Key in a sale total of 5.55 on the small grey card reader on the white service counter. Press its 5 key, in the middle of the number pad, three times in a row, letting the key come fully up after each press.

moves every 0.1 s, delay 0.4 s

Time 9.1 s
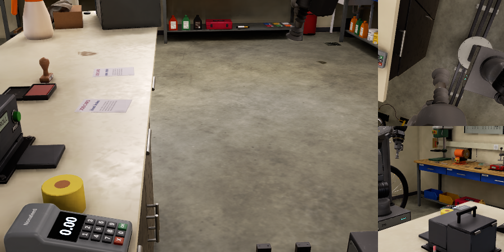C524 R540534416482595525585503552040e631516404

hold
R496502498
R491504495499499501500
R482509490498498503500
R472513484497497505500
R464517480496496506500
R460520478496495506500
R459522477496495507500
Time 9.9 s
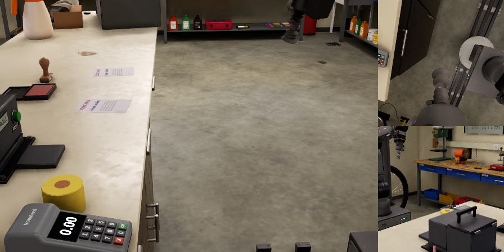C524 R535536414479595524584505554040e629515404

R458522476495495507500
R458523477495495507500
R458523478495496508500
R458524477495495508500
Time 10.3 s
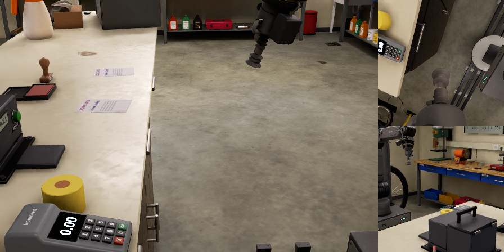C524 R518544404469594517580516558040e619514405

R459526478496495507500
R459527479496495507500
R460528480495495508500
R461530481495495508500
